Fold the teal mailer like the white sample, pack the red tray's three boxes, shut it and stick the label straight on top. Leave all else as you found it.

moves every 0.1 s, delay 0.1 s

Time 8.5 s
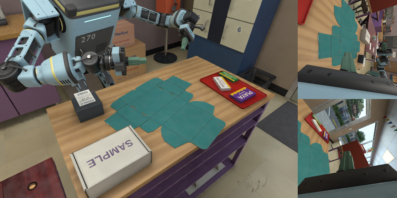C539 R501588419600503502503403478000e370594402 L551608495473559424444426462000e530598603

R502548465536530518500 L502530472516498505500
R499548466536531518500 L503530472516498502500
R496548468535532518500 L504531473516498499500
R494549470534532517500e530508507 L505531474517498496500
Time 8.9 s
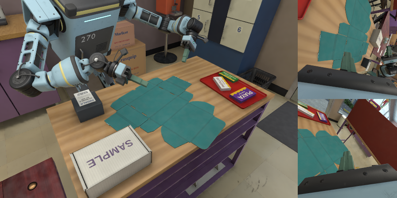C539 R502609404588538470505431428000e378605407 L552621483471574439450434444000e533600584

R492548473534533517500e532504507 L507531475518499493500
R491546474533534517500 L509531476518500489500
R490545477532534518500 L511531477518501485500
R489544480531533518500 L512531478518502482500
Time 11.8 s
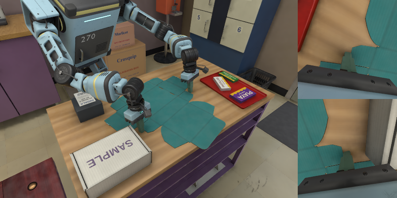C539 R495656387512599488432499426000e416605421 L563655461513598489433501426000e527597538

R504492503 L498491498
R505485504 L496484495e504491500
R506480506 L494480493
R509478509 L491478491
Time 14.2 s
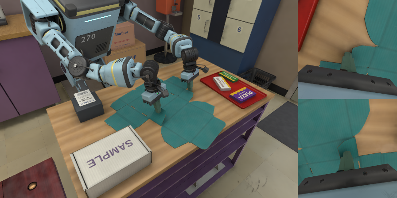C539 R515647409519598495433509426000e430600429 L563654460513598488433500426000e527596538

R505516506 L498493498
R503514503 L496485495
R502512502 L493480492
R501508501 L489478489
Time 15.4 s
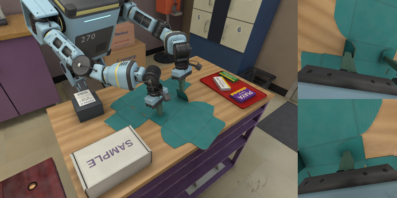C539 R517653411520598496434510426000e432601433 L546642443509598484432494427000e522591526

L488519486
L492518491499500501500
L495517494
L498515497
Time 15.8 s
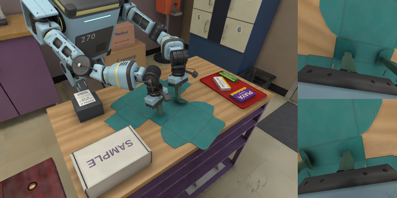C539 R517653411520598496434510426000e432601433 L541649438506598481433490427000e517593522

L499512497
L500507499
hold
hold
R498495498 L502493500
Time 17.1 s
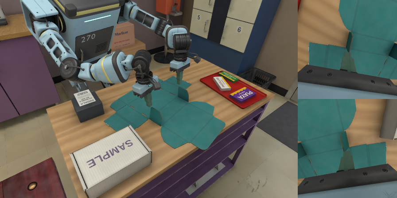C539 R501634405512599497433506426000e421599422 L544634453504599488433494426000e527590534

R457515477501500504500 L519515544504500501500
R457516477501500504500 L519516544504500501500
R457515477501500504500 L519515544504500501500
R458515478501500504500 L519515544504500501500e509503535
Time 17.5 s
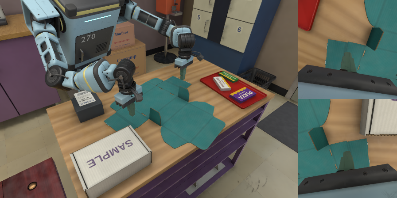C539 R482641395506600499433503426000e407605415 L552640472502600494433497426000e533594549

R459516479501500503500 L518516543504500501500e507502533
R467518483500500503500 L514518534503500501500e503504526
R477519488500500502500 L509520524502500501500e500505518
R487521494 L505521514
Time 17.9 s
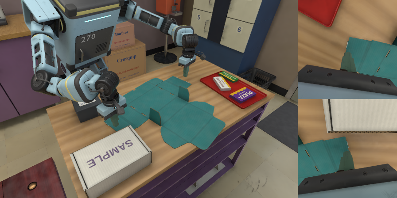C539 R466647387501600500433501426000e394608412 L559646490501600499433500426000e535596563

R493520498 L502520507
R497517500 L499516502
R498512500500500501500 L499512501
R500506500 L500506500
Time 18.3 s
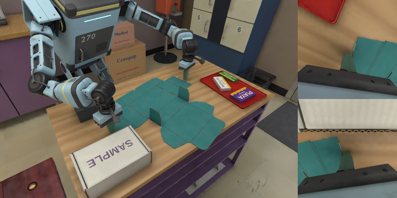C539 R462656385500600500433500426000e390611413 L560655494500600500433500426000e534599566

L500503500
hold
hold
Re497496496
R501503500e495489491
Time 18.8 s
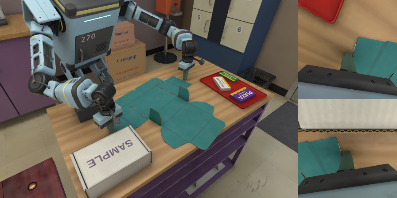C539 R462656385500600500433500426000e391611413 L560655494500600500433500426000e534599566

Re494485490
Re494484490
Re495483490
Re496483491
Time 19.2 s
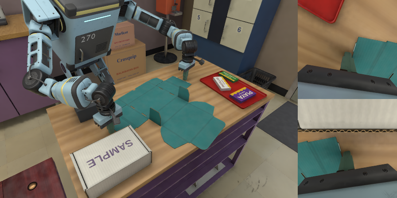C539 R461656385500600500433500426000e389605409 L560655494500600500433500426000e534599566

Re497483492
Re498483492
R502503500e499482493
Re500483494
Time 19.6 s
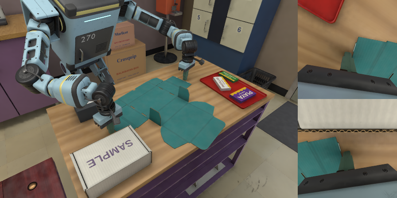C539 R461656385499600500433500426000e387598405 L560655494500600500433500426000e534599566

hold
hold
R502503501
R504502504500500499500 L498502497
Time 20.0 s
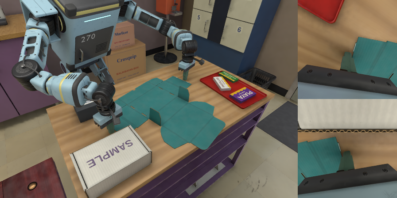C539 R461656385499600500433500426000e387593403 L560655494500600500433500426000e534599566

R506502508 L495502494
R506501508 L494501493
R505501506 L496501495
R504497503 L498497497
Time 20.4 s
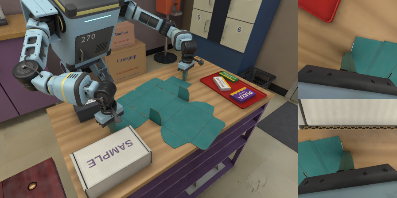C539 R463656387500600500433500426000e388593403 L559655492500600500433500426000e534599565

R503491503 L498491497
R505485505 L496485495
R506481507 L494481494
R508480509 L492480492
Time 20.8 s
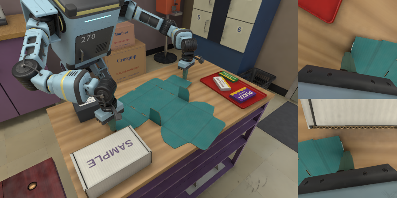C539 R463652387499600499433499426000e388592403 L559651492501600501433501426000e535598565

R510481511 L490481489
R511485511 L490485488
R510490511 L490490489
R505500505 L496499495
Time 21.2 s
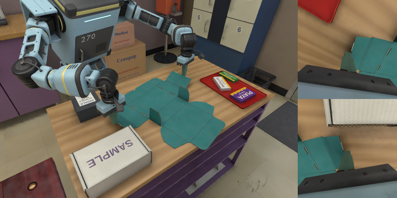C539 R465645390499600499432499426000e389590403 L556644489501600501433501426000e535596563

R499510498 L502509501
R495518494 L506518506
R493519493 L507519507
R491510495 L505511510
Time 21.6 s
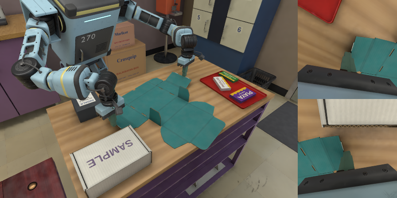C539 R464649388499600499433499426000e389591403 L558648491501600501433501426000e535597564

R487499499 L500499513
R485486512e482492495 L486487514e504494519
R485482529 L470482513
R490488541 L459487507
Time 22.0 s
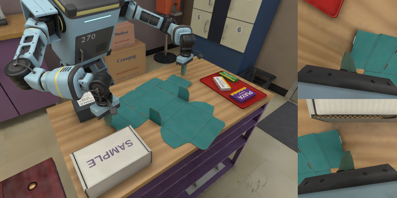C539 R458647391500600500433500426000e383590402 L554646496500600500433500426000e536597570

R495499547 L453498502
R498504549 L450505499
R498507548 L451507499500500501500
R498511538 L462511500
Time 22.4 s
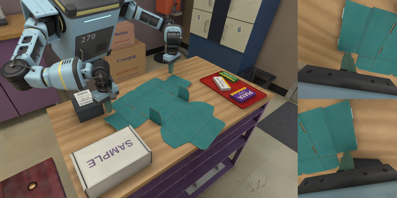C539 R456646411500600500433500426000e379592402 L534645497501600500433500426000e535599573

R498516525 L475515500
R498519513 L487519500
R498520506e499505502 L494520501
R499517502 L498516502
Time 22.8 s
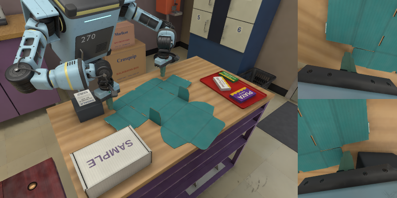C539 R455653420500600500433500426000e379596403 L525652497500600500433500426000e533604573

R499512501 L499512501
L500507501
R499503500
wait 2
R501503504 L497502497
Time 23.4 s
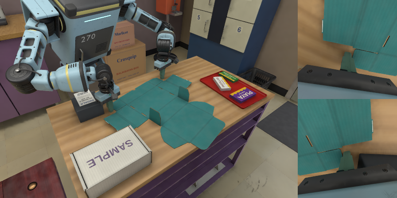C539 R454656421500600500433500426000e379597404 L524655497500600500433500426000e532606574

R503502507 L494502495
R504502509 L493501494
R503501506 L495501496
R502497504 L497497497
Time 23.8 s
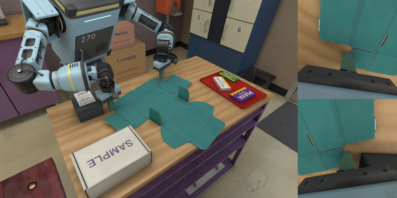C539 R455656422500600499433499426000e380598404 L523655496500600500433500426000e531606572

R502492504 L497491497
R504485505 L496484495
R506481507 L494481493e504492493
R509478509 L491479491
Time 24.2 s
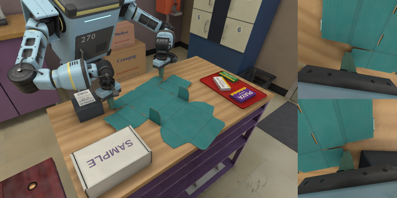C539 R455652423499600499433499426000e381597404 L522651496501600501433501426000e532605571

R510481510 L490481490
R503497504 L496497497
R496514496 L504514504
R493525493 L507525507
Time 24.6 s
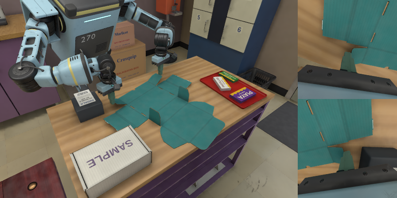C539 R457648424499600499433499426000e383595403 L521647495501600501433501426000e533603568

R495524494 L505525506
R499512499 L501516502
R503498503 L499505499
R506486506 L499499498
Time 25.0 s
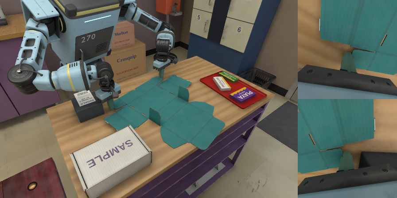C539 R455655423500600500433500426000e380598404 L523655496500600500433500426000e532606572

R508479509e511491498
R512477513
R515479517
R519483522
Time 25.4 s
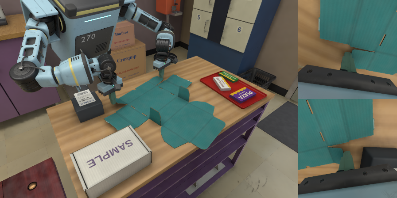C539 R459646426500600499433499426000e384595403 L523655496500600500433501426000e532606572

R522488525
R523495525502500499500
R522500523503500497500
R520507521505500496500
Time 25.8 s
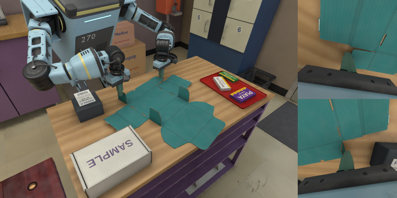C539 R467642436501600501433501426000e395595406 L523655496500600500433500426000e532606572

R518512519505500496500
R515516516504500496500
R512518514e507508506
R509518509501500499500 L499497499
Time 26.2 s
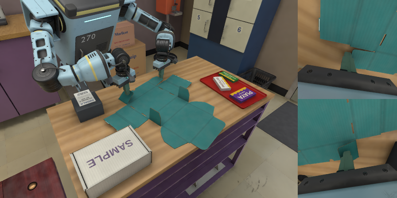C539 R475647444506600507433510426000e400600409 L523655496500600500433500426000e532606572

R506516506 L498493498
R503514503 L495486495
R501512502 L493480492
R501507501 L490478489
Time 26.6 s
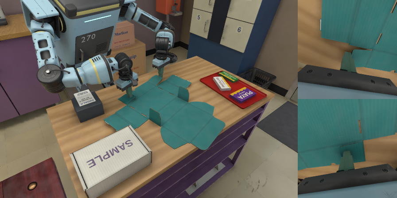C539 R477654447507599508433510426000e402602412 L521650494500600500433500426000e532605571

L486479485
L482483480e500491475
L479487477e501486472
L478494476499500502500e499492475
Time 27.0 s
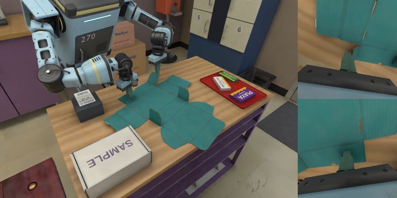C539 R477654447507599508433510426000e402602412 L515642488500600500433500426000e532602562

L479501477497500503500e495501479
L481507479496500504500
L482512480495500504500
L485517484496500504500
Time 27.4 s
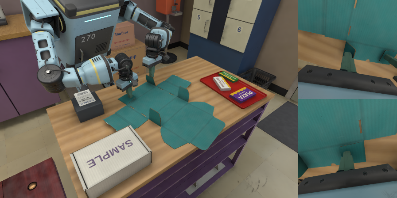C539 R477654447507599508433510426000e402603412 L506642478496600496433494426000e531601553

L488519487
L492518491499500501500
L495516494
L497514496
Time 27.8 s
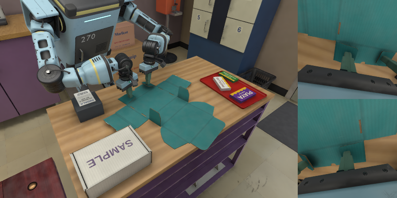C539 R477654447507599508433510426000e402603412 L501650473493599493433490426000e527606550

L499512498
L500508499
hold
hold
R499495499 L501492500
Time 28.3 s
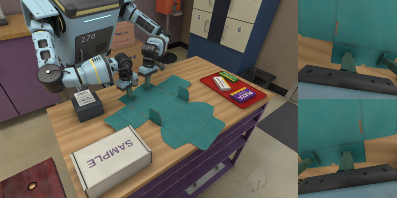C539 R477654447507599508433510426000e402603412 L501653472493599492433490426000e526608549

R497484497 L503479500
R496468497 L508463499501500499500
R496461500499500501500 L514455497502501498540e510474490
R498471509497500502500 L526459491504504496540
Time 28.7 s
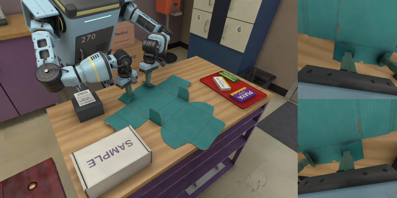C539 R476647446507599508433510426000e402600410 L502645472494600493433490426000e528604548

R500485518496500504500 L538470485505508494540e507464481
R502495524496500504500 L538482483504519494540e505465484
R504499526497499503500 L533491483502530495540e503473487
R507504528498499503500 L527497484501536496534e500483490
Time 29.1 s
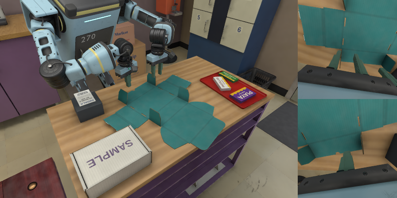C539 R476638452502600503433504426000e409596412 L516631467500600499423500437047e531590541

R509508529498500502500 L523499485500537496500
R512510529 L523498486499537497500
R512512529 L522500487500537497500
R514512530e520505518 L522499485500537497500
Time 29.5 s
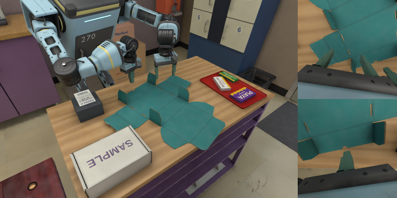C539 R479641464500600499433499426000e418598419 L527630461504600499401504485081e531584537

R516514531e521505520 L522500485500537497500
R521517532e523507526 L524501485500537497500
R524520533e524508530 L525502484500536496500
R522521528e520507528 L528509480499529497500
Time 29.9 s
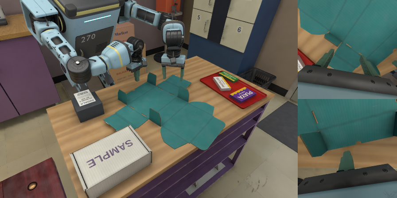C539 R486647478500600500433500426000e428601428 L537630454506600496408507539081e529581533

R516521521 L528517477499521498500
R510516511 L522517480500511499500
R504512504 L514513487500504499500
L507507494
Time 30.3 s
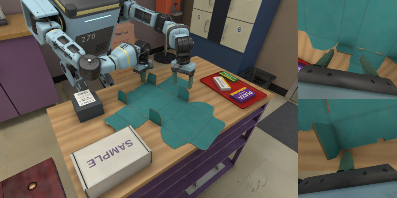C539 R494656487500600500433499426000e434604438 L548636446507600493426510566081e523580523

R500504500
hold
L500500500
L500502499
